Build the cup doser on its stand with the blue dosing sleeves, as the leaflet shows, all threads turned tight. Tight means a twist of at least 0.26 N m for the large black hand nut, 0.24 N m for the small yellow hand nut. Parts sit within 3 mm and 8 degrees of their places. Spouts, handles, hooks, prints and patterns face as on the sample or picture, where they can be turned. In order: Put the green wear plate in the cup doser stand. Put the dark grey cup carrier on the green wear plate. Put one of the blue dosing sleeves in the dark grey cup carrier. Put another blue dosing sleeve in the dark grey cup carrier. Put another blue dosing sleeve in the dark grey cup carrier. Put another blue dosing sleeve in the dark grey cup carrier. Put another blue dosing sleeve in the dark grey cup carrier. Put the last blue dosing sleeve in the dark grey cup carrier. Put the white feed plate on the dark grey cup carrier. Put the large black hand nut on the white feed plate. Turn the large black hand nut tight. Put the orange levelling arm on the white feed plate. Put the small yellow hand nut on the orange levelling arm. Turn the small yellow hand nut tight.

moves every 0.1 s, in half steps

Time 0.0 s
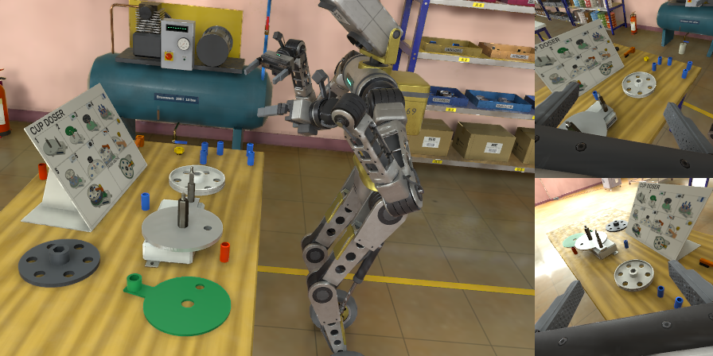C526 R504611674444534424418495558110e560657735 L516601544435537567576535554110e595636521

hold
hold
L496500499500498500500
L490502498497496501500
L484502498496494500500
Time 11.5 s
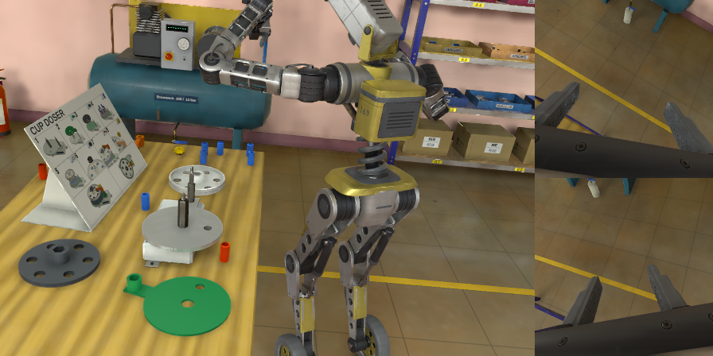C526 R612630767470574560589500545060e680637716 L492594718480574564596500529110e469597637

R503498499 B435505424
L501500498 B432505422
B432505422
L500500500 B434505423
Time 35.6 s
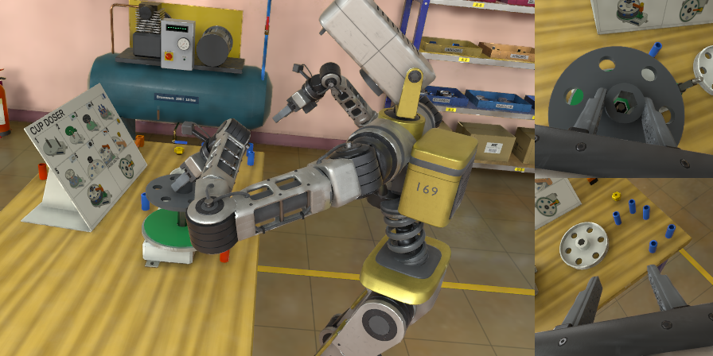C526 R522630631440574529544500590060e607637630 L461644527445577533551501586044e488615439

L503532499
L503524499
L501520498
L502518501
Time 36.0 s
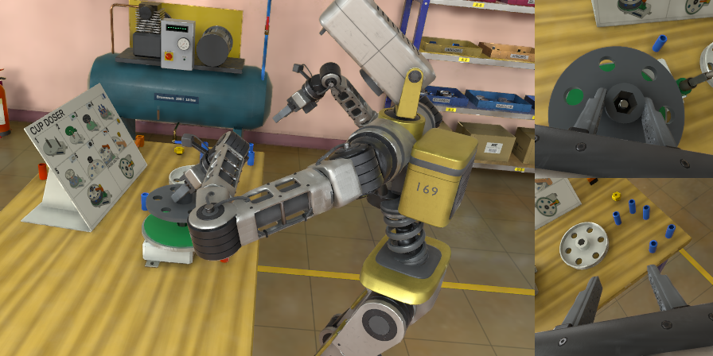C526 R522630631440574529544500590060e607637630 L461651528445577533551500586044e489618438

L503508499
hold
hold
hold
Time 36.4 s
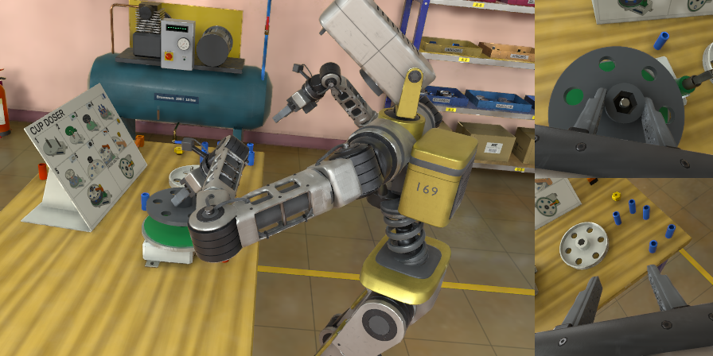C526 R522630631440574529544500590060e607637630 L461653527445577532551501586044e489619438

L500502500
L500512500
L503524499
L503530499
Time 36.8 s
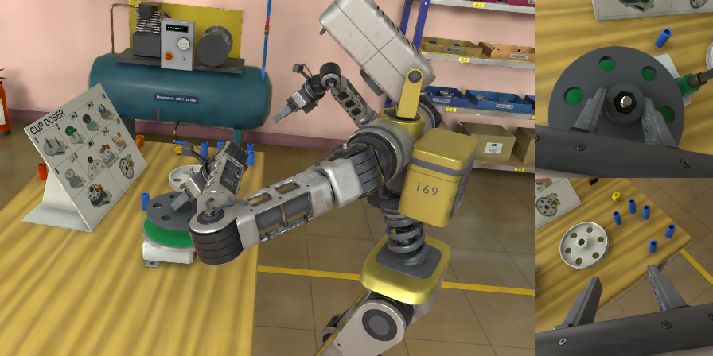C526 R522630631440574529544500590060e607637630 L461658527445577532551501586044e490620438

L503534499
L502532501
L503526499
L503516499
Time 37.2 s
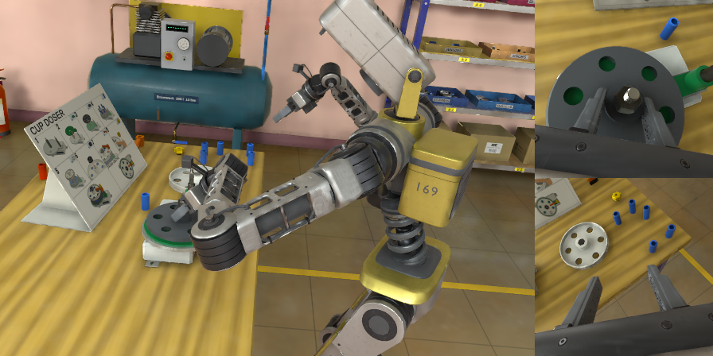C526 R522630631440574529544500590060e607637630 L461665528445577533551501586044e491623438

L501506498
hold
hold
hold
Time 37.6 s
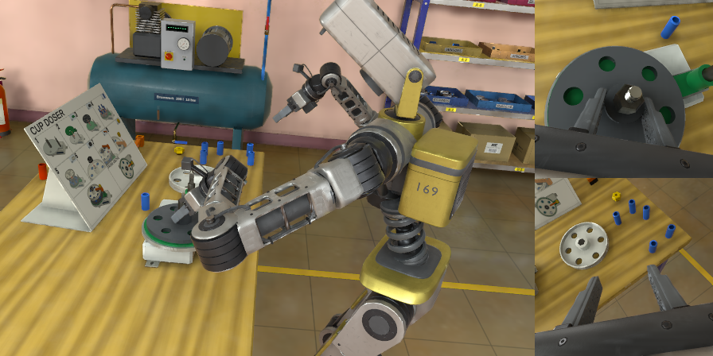C526 R522630631440574529544500590060e607637630 L461666527445577533551500586044e491623437

L500500500500500500516
hold
L503504499
hold
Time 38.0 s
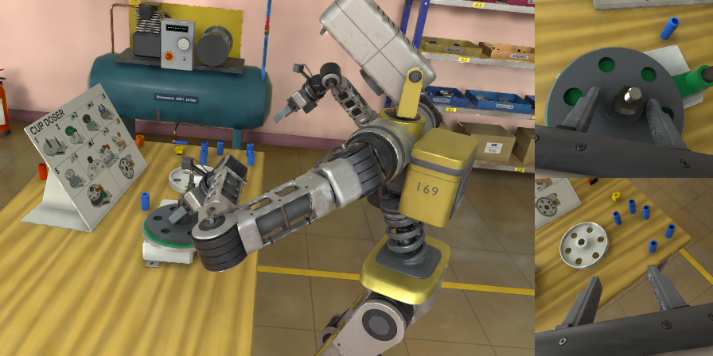C526 R522630631440574529544500590060e607637630 L461665528445577533551500586060e491623437

hold
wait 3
L500502500
hold
hold
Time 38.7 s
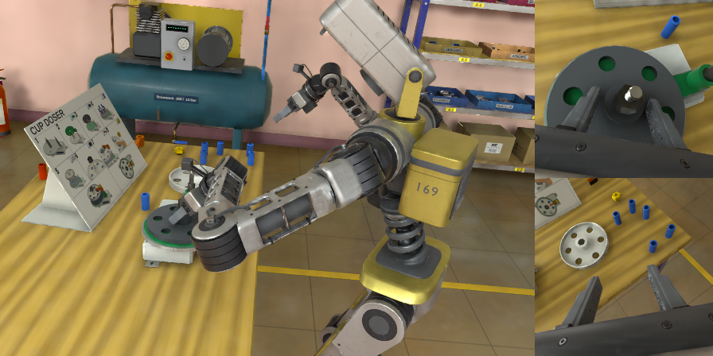C526 R522630631440574529544500590060e607637630 L461666528445577533551500586060e491624437

hold
R496506509500502500491 L500488500e496490499
R492514520500504500500 L500470500e493480497
R485528539500508500500 L498446499502502501500
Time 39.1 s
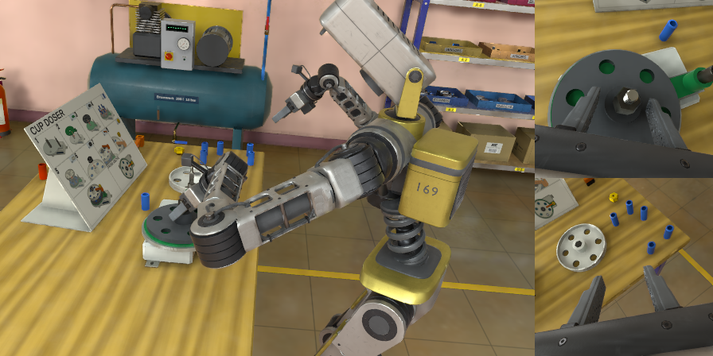C526 R521632634440574531546500589051e607638630 L461662527445577533552500586060e490622437

R478538556501514498500 L497424497501504503500
R472546571499516497500 L491406490501506503500
R469550580498518499500 L483398483501508503500
R468554582500518500500 L477404476501510503500
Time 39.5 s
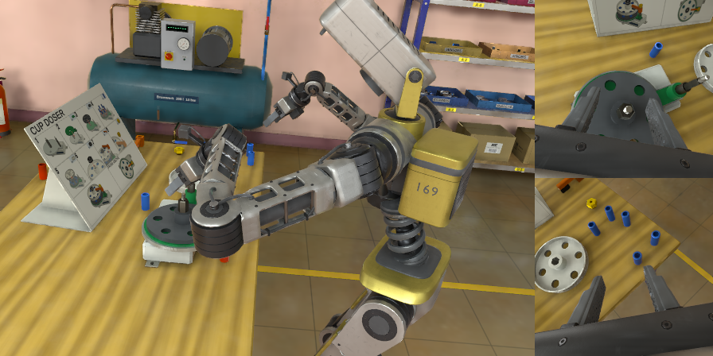C526 R515642649446576537556500583051e606639629 L458642525445575537556500583060e490614434

R468554582500518500500 L475416471501508503500
R468554582500520500500 L478440474502506501500
R466554581500520500500 L487464484502504501500
R467556579500520500500 L492484493
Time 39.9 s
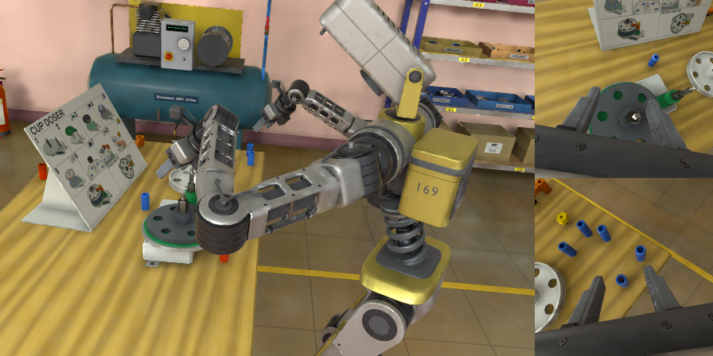C526 R507654667452576544567500574051e600640628 L455631520446574540559500581060e492608429

R469556578500518500500 L496494499
R473556569500516500500e460488499
R476550557500514500500e468478505
R484538541500512500500e476480506
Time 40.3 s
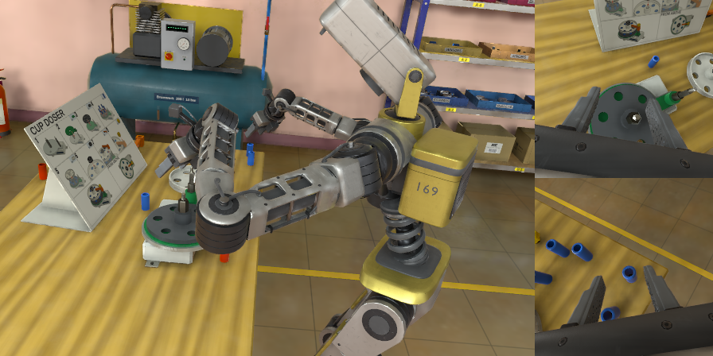C526 R502666680458577548575500566051e592638627 L455630520446574539559500581060e492608429

R491524524500508500500e486488503
hold
R497502501
hold
hold
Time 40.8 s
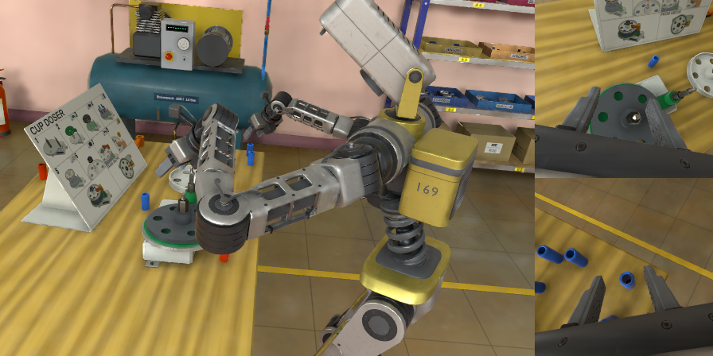C526 R501668682459577549577500564051e589636627 L455630520446574539559500581060e492608429

R499510504500500500495
R495524507
R493544508500500500496
R492554510e493500497
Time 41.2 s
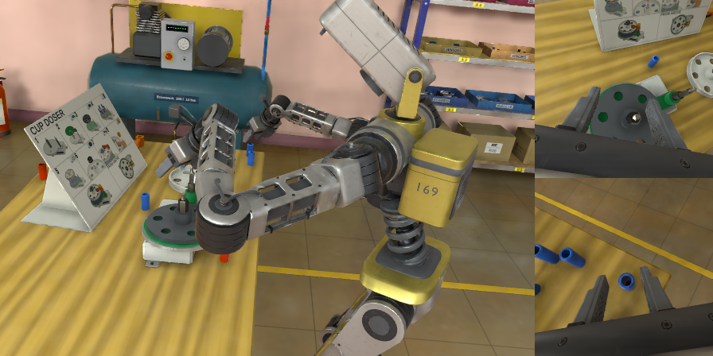C526 R500673684459577549577500564042e588637626 L455630520446574539559500581060e492608429

R495550507500500500496e496496500
R499532504
R498516499
hold
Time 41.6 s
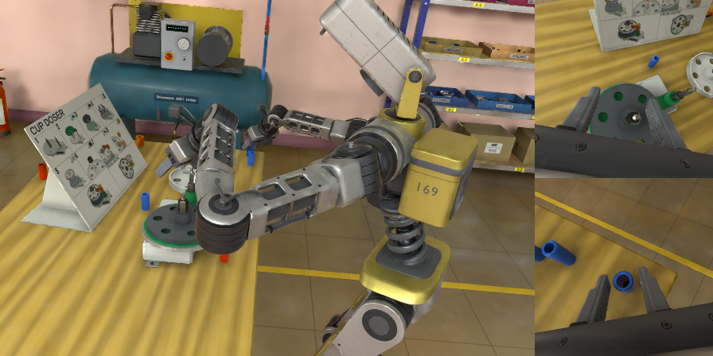C526 R499681684459577549577500564038e587637626 L455630520446574539559500581060e492608429

hold
R500500500500500500496
hold
R500500500500500500496
